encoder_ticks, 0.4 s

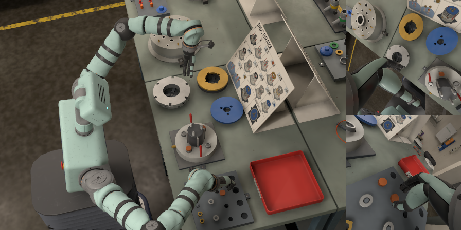R joints 104 87 -96 118 -125 55 -140, 540 -267 934, 0 0 -100, 98 18 0, 33, tips 13 17 104, 18 62 106, 3 63 105. L joints 138 59 -111 70 -86 129 -111, 522 169 1148, -26 -68 -69, 4 -72 69, 81, tips 13 10 103, 18 -89 104, 3 -90 105. Torso joints 181. Base. Camera 281 -1041 2545, 8 59 -80, 97 -22 -7
3233,3039,954,3385,620,2678,456,33,13,17,104,18,62,106,3,63,105,3617,2718,791,2842,1073,3514,790,81,13,10,103,18,-89,104,3,-90,105,181,0,0,2048

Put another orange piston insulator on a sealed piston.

3225,3036,953,3385,610,2672,467,29,13,19,104,18,60,106,3,62,105,3617,2718,791,2842,1073,3515,790,81,13,11,103,18,-89,104,3,-90,105,181,0,0,2048
